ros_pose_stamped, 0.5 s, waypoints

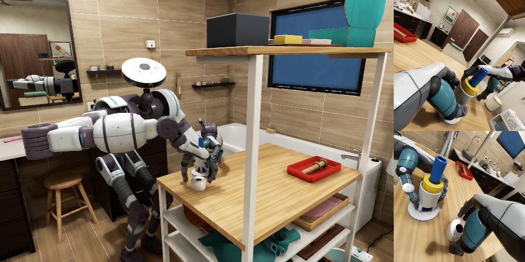R 714 -208 46, 0 0 -100, 75 66 0, 76, tips 21 8 154, 29 105 155, 6 104 155. L 649 -98 66, 1 -91 -40, -100 -1 0, 45, tips 22 -24 153, 30 -89 154, 6 -90 154. Camera 1319 -942 519, -61 74 -28, 77 63 -2
right_pose: {position: {x: 0.7140, y: -0.2076, z: 0.0460}, orientation: {x: 0.414, y: 0.910, z: -0.001, w: 0.001}}
right_gripper: {position: 0.0763}
right_thumb: {thumb_x: 0.0211, thumb_y: 0.0075, thumb_z: 0.1537}
right_index: {index_x: 0.0294, index_y: 0.1047, index_z: 0.1547}
right_middle: {middle_x: 0.0060, middle_y: 0.1038, middle_z: 0.1550}
left_pose: {position: {x: 0.6485, y: -0.0976, z: 0.0656}, orientation: {x: 0.596, y: -0.589, z: 0.386, w: 0.386}}
left_gripper: {position: 0.0453}
left_thumb: {thumb_x: 0.0215, thumb_y: -0.0242, thumb_z: 0.1531}
left_index: {index_x: 0.0301, index_y: -0.0893, index_z: 0.1544}
left_middle: {middle_x: 0.0060, middle_y: -0.0905, middle_z: 0.1543}

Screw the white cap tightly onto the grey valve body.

right_pose: {position: {x: 0.7138, y: -0.2074, z: 0.0295}, orientation: {x: 0.414, y: 0.910, z: -0.001, w: 0.002}}
right_gripper: {position: 0.0626}
right_thumb: {thumb_x: 0.0211, thumb_y: 0.0115, thumb_z: 0.1537}
right_index: {index_x: 0.0294, index_y: 0.0950, index_z: 0.1547}
right_middle: {middle_x: 0.0061, middle_y: 0.0924, middle_z: 0.1551}
left_pose: {position: {x: 0.6484, y: -0.0976, z: 0.0657}, orientation: {x: 0.595, y: -0.589, z: 0.387, w: 0.386}}
left_gripper: {position: 0.0307}
left_thumb: {thumb_x: 0.0244, thumb_y: -0.0502, thumb_z: 0.1471}
left_index: {index_x: 0.0300, index_y: -0.0733, index_z: 0.1513}
left_middle: {middle_x: 0.0056, middle_y: -0.0815, middle_z: 0.1522}
